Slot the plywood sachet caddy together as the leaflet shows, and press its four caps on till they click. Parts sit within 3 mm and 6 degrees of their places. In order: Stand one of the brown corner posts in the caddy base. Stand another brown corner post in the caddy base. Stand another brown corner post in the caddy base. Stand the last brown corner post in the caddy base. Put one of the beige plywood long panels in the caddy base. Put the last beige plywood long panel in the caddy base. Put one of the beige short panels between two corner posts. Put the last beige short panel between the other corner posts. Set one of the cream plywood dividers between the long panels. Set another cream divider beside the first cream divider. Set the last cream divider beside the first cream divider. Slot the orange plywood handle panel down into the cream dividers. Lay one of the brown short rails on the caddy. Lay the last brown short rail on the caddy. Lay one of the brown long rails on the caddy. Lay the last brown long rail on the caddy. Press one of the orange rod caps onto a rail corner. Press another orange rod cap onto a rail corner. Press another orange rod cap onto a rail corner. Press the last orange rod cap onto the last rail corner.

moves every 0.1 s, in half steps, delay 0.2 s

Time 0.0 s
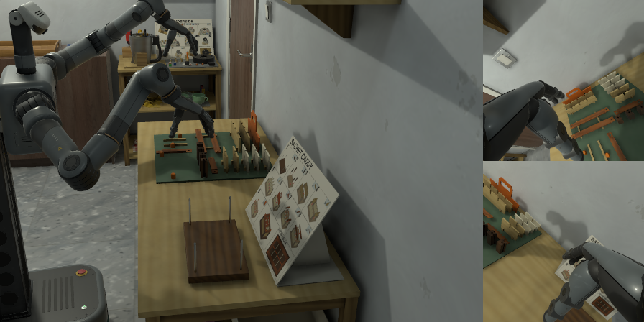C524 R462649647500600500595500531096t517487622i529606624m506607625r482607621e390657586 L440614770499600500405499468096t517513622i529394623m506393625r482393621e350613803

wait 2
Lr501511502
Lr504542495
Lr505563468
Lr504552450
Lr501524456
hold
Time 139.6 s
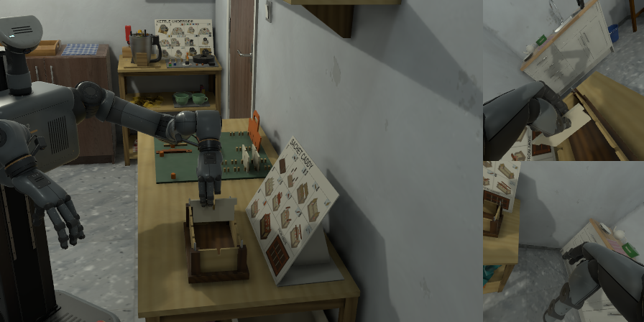C524 R405649498500600500588500452096t517487622i529606623m506607625r482607621e311657508 L479675580502600494488506599001t517462624i524444625m506444625r487458557e440661682

L499518502503500499500
L500516500
L500512500
L500508500
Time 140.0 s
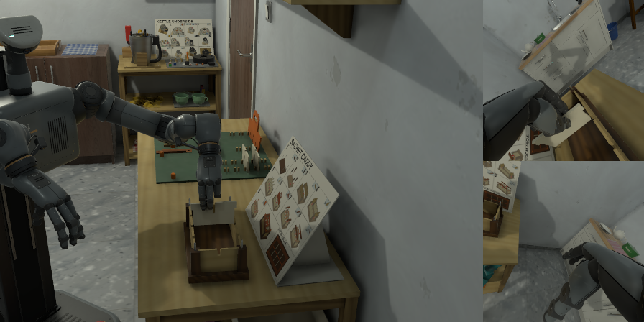C524 R405649498500600500588500452096t517487622i529606623m506607625r482607621e311657508 L479679581503600496488504599001t517462624i524444625m506444625r487458557e440662682

hold
hold
hold
L500518500
L499540502
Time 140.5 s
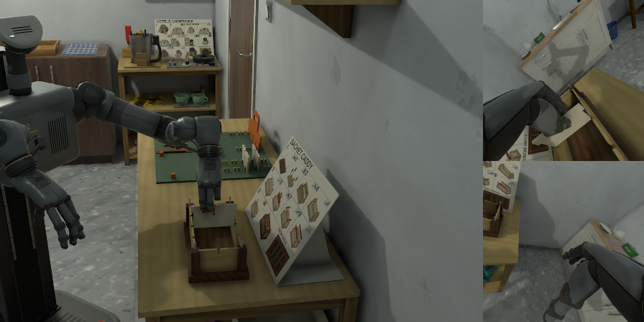C524 R405649498500600500588500452096t517487622i529606623m506607625r482607621e311657508 L479680581503600496488504599001t517462624i524444625m506444625r487458557e440662682

L499554502
L500558500
L500552500
L500540500
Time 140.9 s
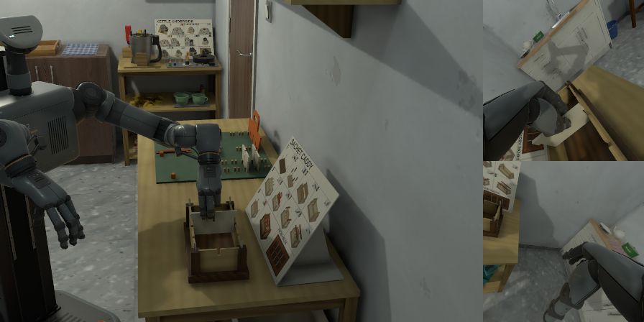C524 R405649498500600500588500452096t517487622i529606623m506607625r482607621e311657508 L479689581503600496488504599001t517462624i524444625m506444625r487458557e437666683

L500522500
L500510500
hold
hold
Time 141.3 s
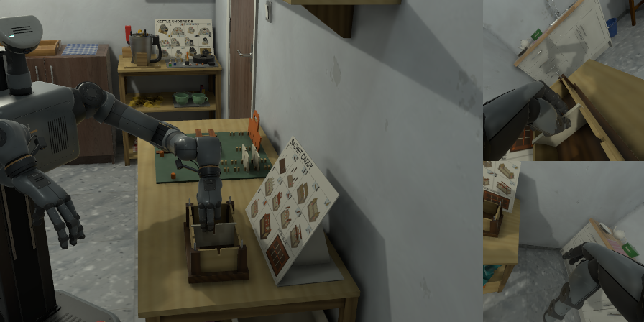C524 R405649498500600500588500452096t517487622i529606623m506607625r482607621e311657508 L479696581503600496488504599001t517462624i524444625m506444625r487458557e436668683

Lt501490497i500506498m500505497r500499500
Lt500497499i500502499m500502499
Lt500501500i500499500m500499500r500501500
Lt500501500i500499500m500499500r500501500
Lt500501500i500498500m500498500
Lt500502500i500497500m500497500
Lt500506500i501494500m500494500r500500502
Lr500501505
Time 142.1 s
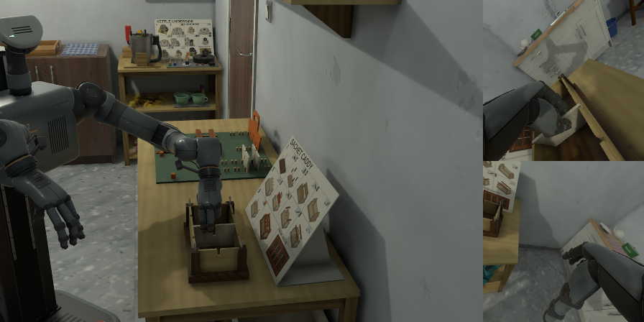C524 R405649498500600500588500452096t517487622i529606623m506607625r482607621e311657508 L479696581503600496488504599006t517464624i525441625m506442625r487458556e436668683

Li500497500r500501505
Lr500501506
Lr500501505
Lr500500504
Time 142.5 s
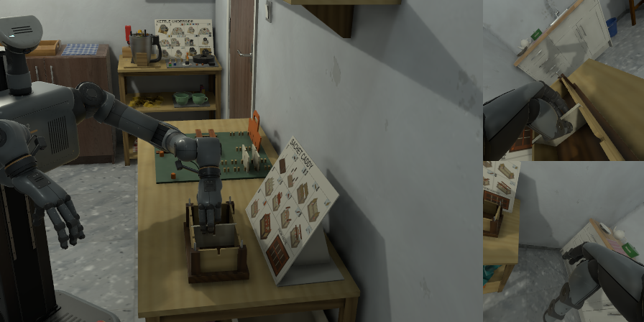C524 R405649498500600500588500452096t517487622i529606623m506607625r482607621e311657508 L479696581503600496488504599016t516469624i525437625m506437625r487459562e436668683

L500496500
L500482500r500500501
L498464506r500500501
L496450526500498500500
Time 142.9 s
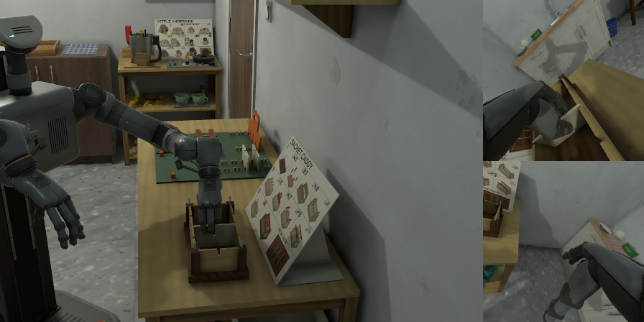C524 R405649498500600500588500452096t517487622i529606623m506607625r482607621e311657508 L479695581503600496488504599016t516470624i525437625m506437625r487460566e437668683

L495446553500494500500
L496458589500484500500
L498472615500472500500
L502484627501466503500
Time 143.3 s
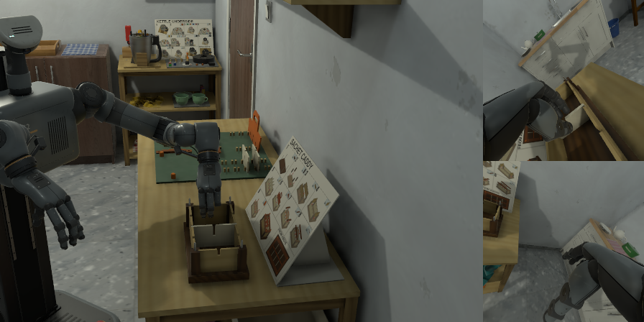C524 R404649497500600500588500452096t517487622i529606623m506607625r482607621e311657509 L478684592504600496482504598017t516470624i525437625m506437625r487460567e436665693

L506488628501462503500
L510492628501458503500
L515494627501456503500
L519496628501454503500
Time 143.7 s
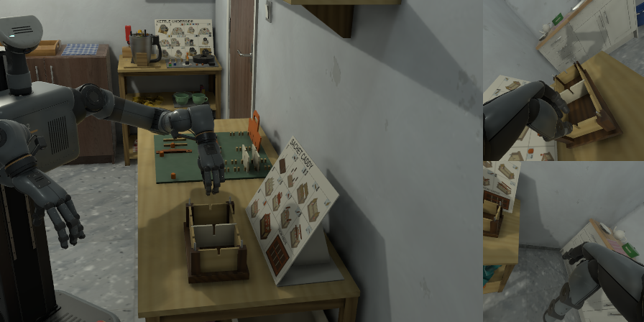C524 R405649498500600500588500452096t517487622i529606623m506607625r482607621e311657508 L479681619504600497455504589017t516470624i525437625m506437625r487460567e425663716

L523496628501452503500
L526498626501450503500
L529500628501450503500
L534502627501450503500
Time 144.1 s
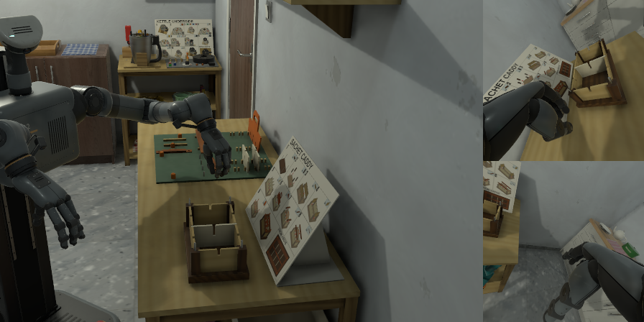C524 R405649498500600500588500452096t517487622i529606623m506607625r482607621e311657508 L483680646503600498427503569017t516470624i525437625m506437625r487460567e411660731

L536502626501450503500
L541504625501450503500
L544506626501450503500
L548506623501452503500
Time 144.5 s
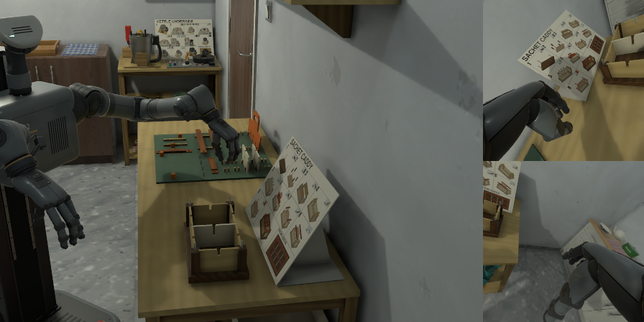C524 R405649498500600500588500452096t517487622i529606623m506607625r482607621e311657508 L491680673502600500408502538017t516470624i525437625m506437625r487460567e401661736

L550508622501454503500
L553510621502456501500
L556512618500460500500
L561516615500464500500
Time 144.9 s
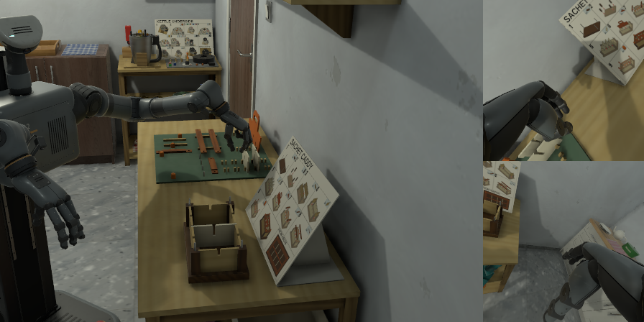C524 R405649498500600500588500452096t517487622i529606623m506607625r482607621e311657508 L501682699500600500400500505017t516470624i525437625m506437625r487460567e399662737

L563520609500470500500
L556528592502480501500e526486492
L544532569502490501500e521490492
L527534540e513500494
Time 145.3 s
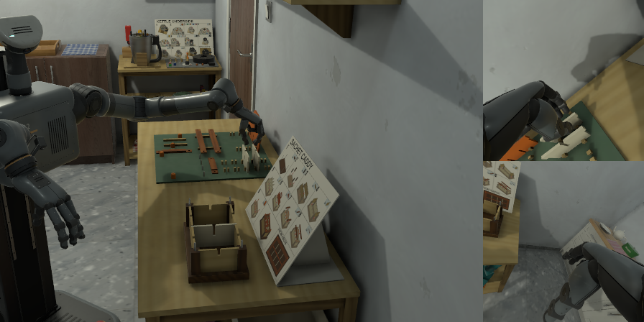C524 R405649498500600500588500452096t517487622i529606623m506607625r482607621e311657508 L514685721500600500401499484017t516470624i525437625m506437625r487460567e404660735

L510532514501498498500
L501522503
L500514500
L500508500
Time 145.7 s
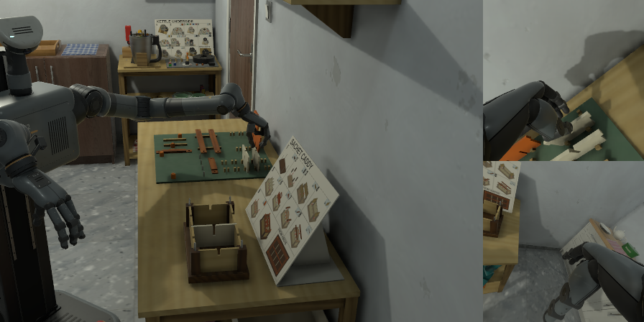C524 R405649498500600500588500452096t517487622i529606623m506607625r482607621e311657508 L517691727500600500402500482017t516470624i525437625m506437625r487460567e405660734

hold
hold
L500500500
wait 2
L500516500
L500530500
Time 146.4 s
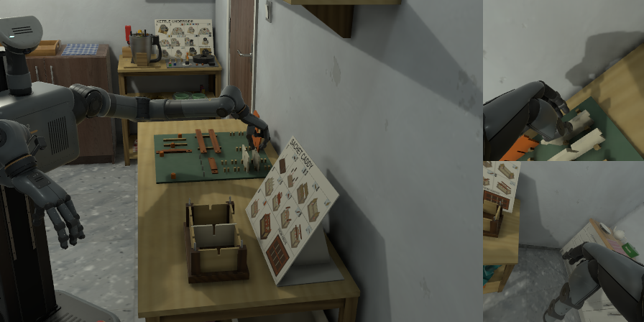C524 R405649498500600500588500452096t517487622i529606623m506607625r482607621e311657508 L517693727500600500402500482017t516470624i525437625m506437625r487460567e405661734

L500532500
L500526500
L500516500
L500506500
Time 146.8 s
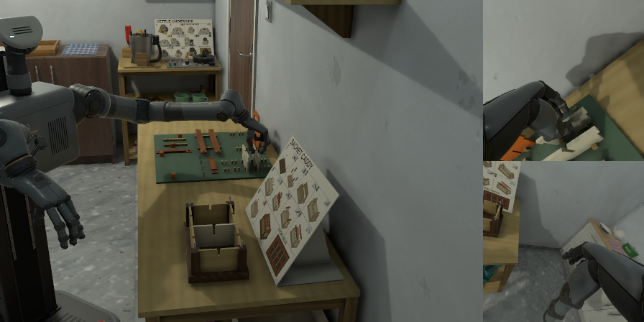C524 R405649498500600500588500452096t517487622i529606623m506607625r482607621e311657508 L517698727500600500402500482017t516470624i525437625m506437625r487460567e404663733

hold
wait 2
Lt500494500i500505500m500506500
hold
Lt500494500i499506500m500506500
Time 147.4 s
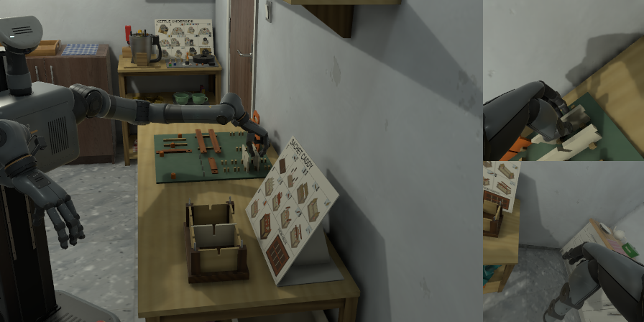C524 R405649498500600500588500452096t517487622i529606623m506607625r482607621e311657508 L517700727500600500402500482016t516470624i525437625m506437625r487460567e404664733

Lt500494500i499506500m500506500
Lt500494500i499506500m500506500
Lt500498499m500502499
Lt501493497i500503498m500503497r500500499
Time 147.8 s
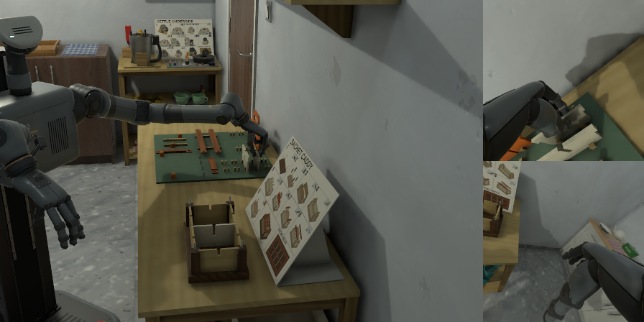C524 R405649498500600500588500452096t517487622i529606623m506607625r482607621e311657508 L517699727500600500402500482003t516464624i524443625m506444626r487460567e404663733

Lt502487495i500504497m500505496r500500497
Lt502484494i500505497m500506496
Lm500506497r500500497
L500492500t502487495i499507498m500507497r500500497
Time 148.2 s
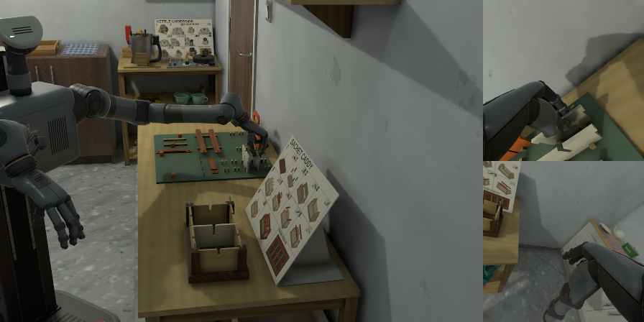C524 R405649498500600500588500452096t517487622i529606623m506607625r482607621e311657508 L517700727500600500402500482002t517463624i524444624m506445624r487460565e404664733

L500480500t502487496r500500497
L500462500r500500497
L498444499
L497422491500504500500r500499497
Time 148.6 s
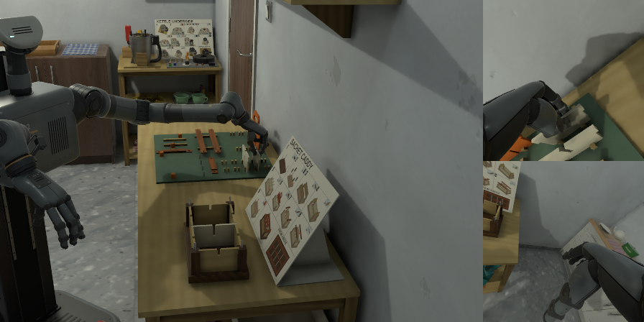C524 R405649498500600500588500452096t517487622i529606623m506607625r482607621e311657508 L517697727500600500402500482001t516462623i524444625m506445625r487460561e405662734

L493400477500512500500
L489392452500518500500
L484398427500524500500r500499498e516462503
L479414405500530500500e515466501
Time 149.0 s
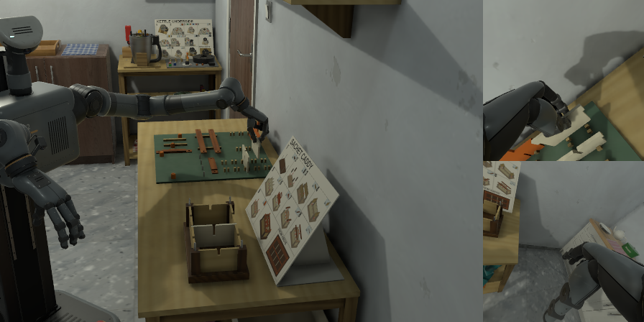C524 R405649498500600500588500452096t517487622i529606623m506607625r482607621e311657508 L516679723501600500401501488001t516462624i524444625m506445625r487459558e407656735

L475432391500534500500
L472448381500536500500
L471460377501538498500
L473470373501540498500
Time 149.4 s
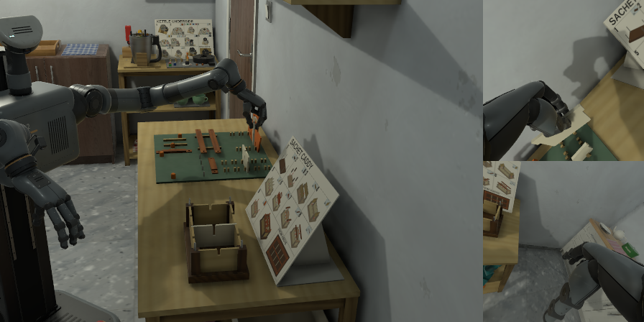C524 R405649498500600500588500452096t517487622i529606623m506607625r482607621e311657508 L512662702501600500401501511001t516462624i524444625m506445625r486458556e411650734

L471478370498542499500
L472484368498542499500
L472490368498542499500
L470494368498544499500
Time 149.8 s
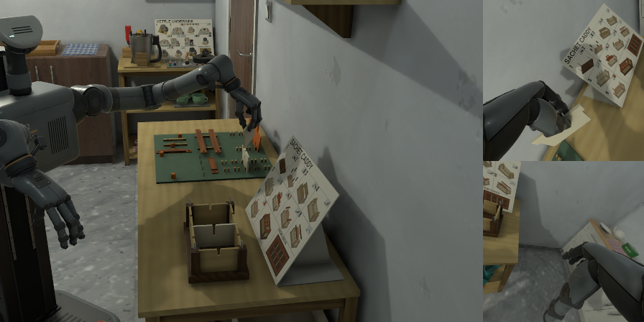C524 R405649498500600500588500452096t517487622i529606623m506607625r482607621e311657508 L505655674502600501408502540001t516462624i524444625m506445625r486458556e417647730

L470498368499544497500
L472502368499544497500
L470504368496544499500
L471506366496544499500
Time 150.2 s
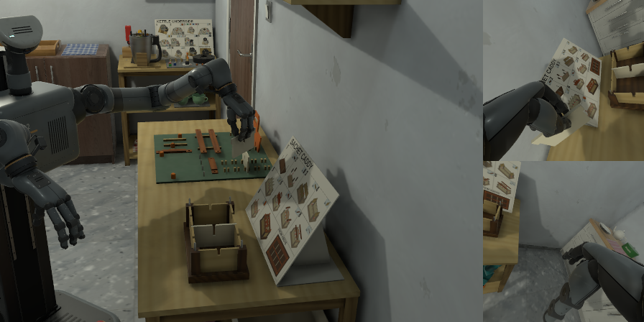C524 R405649498500600500588500452096t517487622i529606623m506607625r482607621e311657508 L499654646503600500426502567001t516462624i524444625m506445625r486458556e427647721

L471510366498542499500
L473512367498540499500
L470516368496538499500
L470518368496536499500
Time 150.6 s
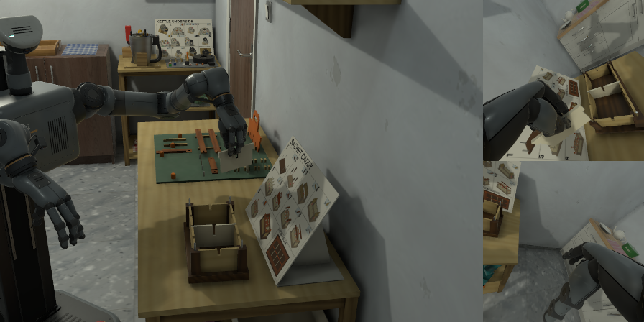C524 R405649498500600500588500452096t517487622i529606623m506607625r482607621e311657508 L493656618503600498450503587001t516462624i524444625m506445625r486458556e437650704

L471522370498534499500
L471526370498530499500
L473534373498528499500m500506497r500499500
L476540389499520497500
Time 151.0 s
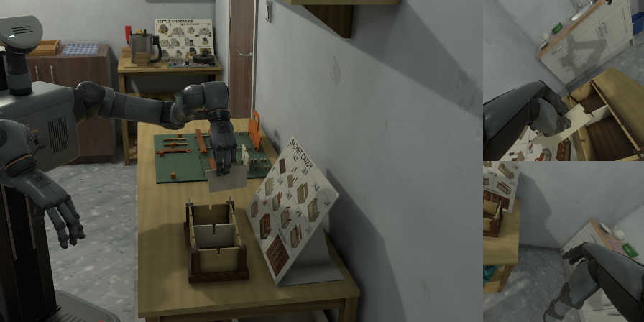C524 R405649498500600500588500452096t517487622i529606623m506607625r482607621e311657508 L487660590502600497475504597001t516462624i524444625m506445625r486458556e443651683

L480544413499510497500
L487542445498504499500
L494538473
L499530491
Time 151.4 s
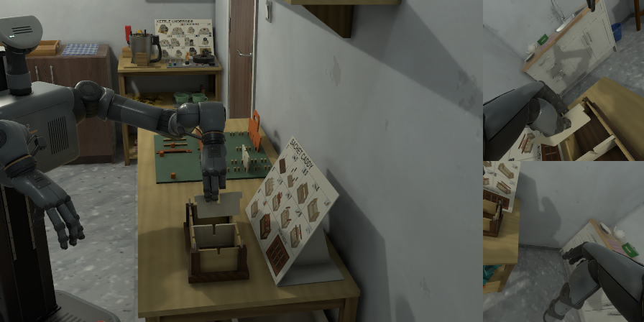C524 R404649497500600500588500452096t517487622i529606623m506607625r482607621e311657508 L482669568502600496488504599001t517462624i524444625m506445625r486457556e443653668

L500520500
L499512502
L500508500498500499500
hold
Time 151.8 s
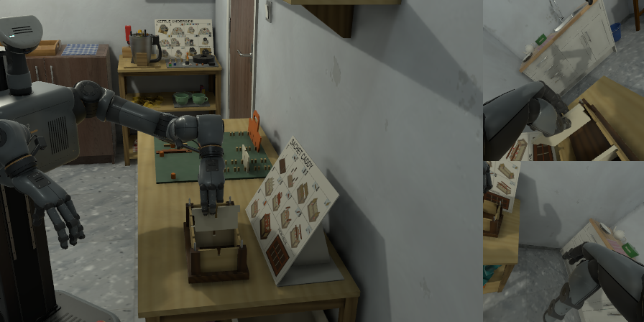C524 R405649498500600500588500452096t517487622i529606623m506607625r482607621e311657508 L481674566502600496488505599001t516462624i524444625m506445625r486457556e443655668

L500502500
hold
hold
hold
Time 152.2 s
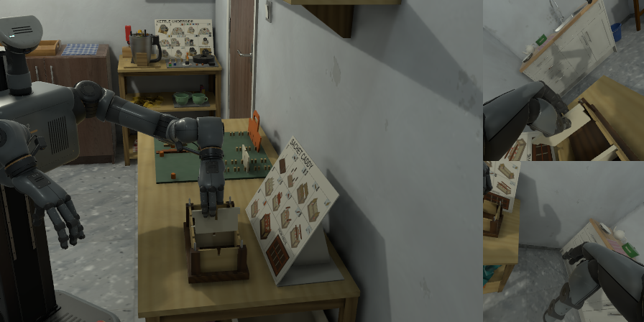C524 R405649498500600500588500452096t517487622i529606623m506607625r482607621e311657508 L481675566502600495488506599001t516462624i524444625m506445625r486457556e442656668

L500506500501500503500
L500514500504500506500
L500518500
L502516501
L501514503
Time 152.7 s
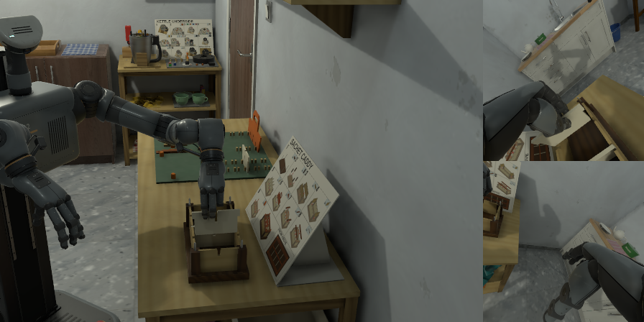C524 R405649498500600500588500452096t517487622i529606623m506607625r482607621e311657508 L481677566500600497488503599001t516462624i524444625m506445625r486457556e442656667

L499508502m500505498
L500504500
hold
hold
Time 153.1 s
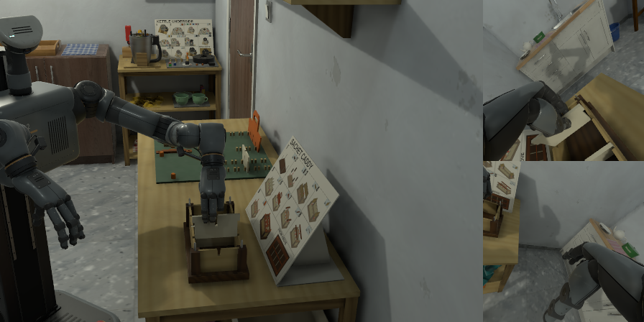C524 R405649498500600500588500452096t517487622i529606623m506607625r482607621e311657508 L481680566500600497488503599001t516462624i524444625m506445625r486457556e442657668

hold
L498518499501498498500
L498540499
L500554500
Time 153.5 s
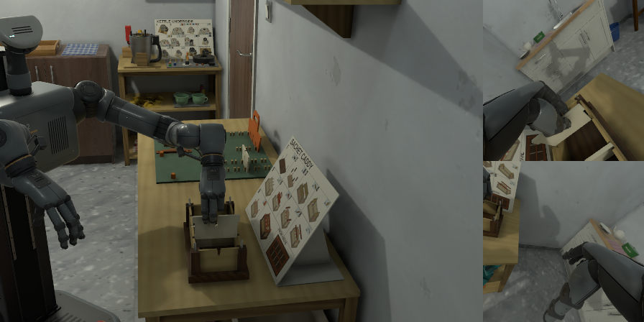C524 R405649498500600500588500452096t517487622i529606623m506607625r482607621e311657508 L481681566501600497487503599001t517462624i524444625m506444625r486457556e442658668

L502556501498498499500
L500552500
L498540499
L500522500
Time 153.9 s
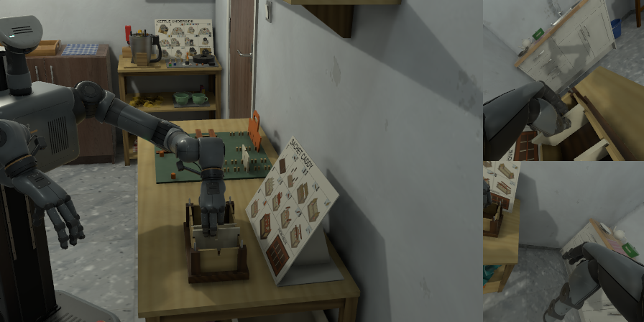C524 R405649498500600500588500452096t517487622i529606623m506607625r482607621e311657508 L481693566501600496486504599001t517462624i524444625m506444625r486457556e440663669

L500510500
hold
hold
Lt501490497i500506498m500504498
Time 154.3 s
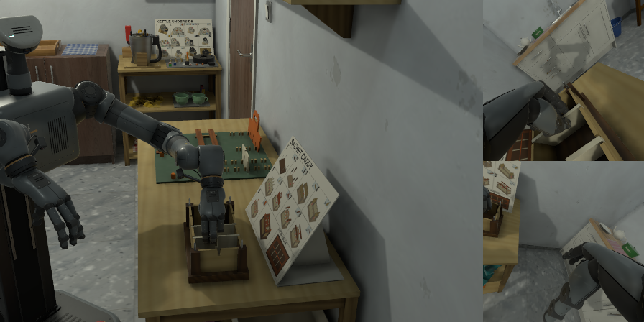C524 R405649498500600500588500452096t517487622i529606623m506607625r482607621e311657508 L481696566501600496486504599003t516463624i524444625m506444625r486457556e439664669

Lt500497499i500502499m500501499
Lt500501500i500499500m500499500
Lt500501500i500499500m500499500
Lt500502500i500498500m500498500
Lt500502500i500497500m500497500
Lt500505500i501494500m500494500r500501502
Lt500505500r500501505
Lr500501505
Lt501502500r500501505
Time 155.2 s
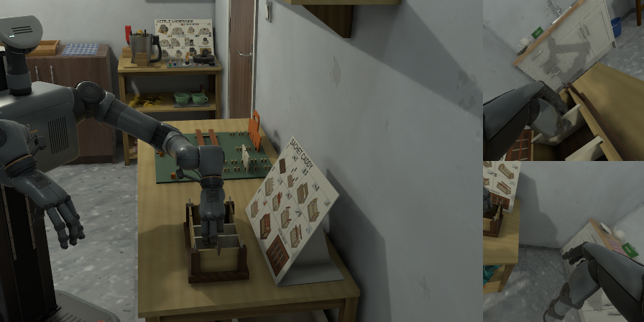C524 R405649498500600500588500452096t517487622i529606623m506607625r482607621e311657508 L481696566501600496486504599012t516467624i525439625m506439625r486458557e439664669

Lr500501505
Lr500501504
Lr500501503
hold
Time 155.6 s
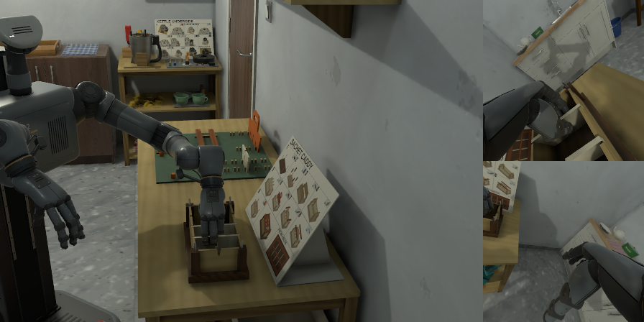C524 R405649498500600500588500452096t517487622i529606623m506607625r482607621e311657508 L481696566501600496486504599017t517470624i525437625m506437625r487459564e439664669

L499496502
L499480502
L498462506
L494448530500498500500e511480531
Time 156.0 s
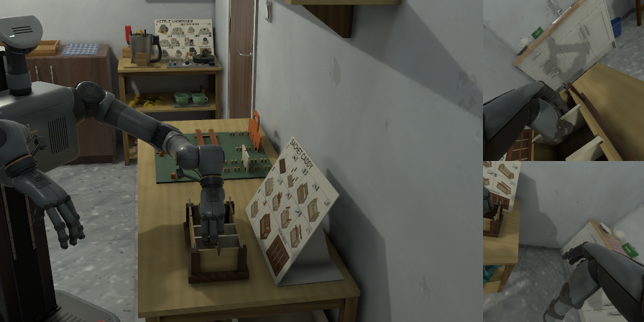C524 R405649498500600500588500452096t517487622i529606623m506607625r482607621e311657508 L481695566501600496486504599017t517470624i525437625m506437625r487460566e439664669

L490446562500492500500
L489458597502482501500
L489474623502474501500
L491484634501468503500
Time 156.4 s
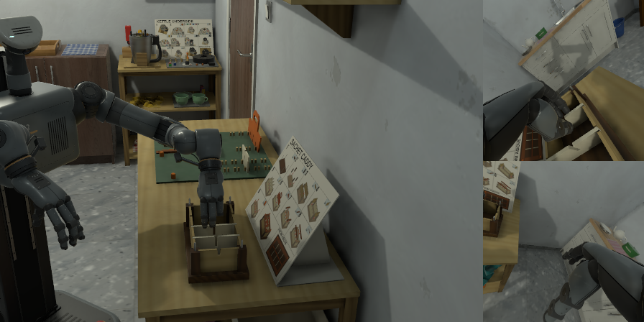C524 R405649498500600500588500452096t517487622i529606623m506607625r482607621e311657508 L480684578502600497479504598017t517470624i525437625m506437625r487460566e440661682

L495488635501462503500
L500492635501460503500
L504494634502458501500
L508496635501454503500
